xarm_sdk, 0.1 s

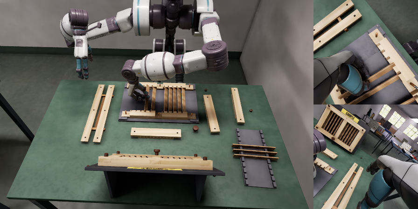R 501 -459 279, 0 0 -100, 100 0 0, 119, tips 21 -14 152, 30 130 154, 6 130 155. L 494 -154 41, 1 70 -72, 2 72 70, 4, tips 21 -46 153, 34 -70 155, 10 -70 155. Base. Camera 1410 -53 1055, -64 -2 -76, -3 100 0
right.set_servo_cartesian([501.3, -459.2, 279.0, 179.9, 0.3, 90.0])
right.set_gripper_position(850)
right.move_thumb(21.3, -13.5, 151.9)
right.move_index(29.9, 129.6, 153.6)
right.move_middle(5.8, 130.3, 154.5)
left.set_servo_cartesian([494.4, -153.8, 40.7, 135.7, -0.3, 178.7])
left.set_gripper_position(26)
left.move_thumb(21.4, -46.0, 153.0)
left.move_index(33.7, -70.1, 154.7)
left.move_middle(9.7, -70.0, 154.8)
base.move(0.0, 0.0, 0.0)

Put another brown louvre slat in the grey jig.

right.set_servo_cartesian([501.5, -459.1, 279.3, 179.9, 0.3, 90.0])
right.move_thumb(21.3, -13.4, 152.0)
right.move_index(30.0, 129.5, 153.6)
right.move_middle(5.7, 130.2, 154.5)
left.set_servo_cartesian([494.4, -153.9, 40.7, 135.7, -0.3, 178.7])
left.set_gripper_position(31)
left.move_thumb(21.4, -45.8, 152.9)
left.move_index(33.7, -71.1, 154.7)
left.move_middle(9.8, -70.4, 154.8)
base.move(0.0, -0.1, 0.0)
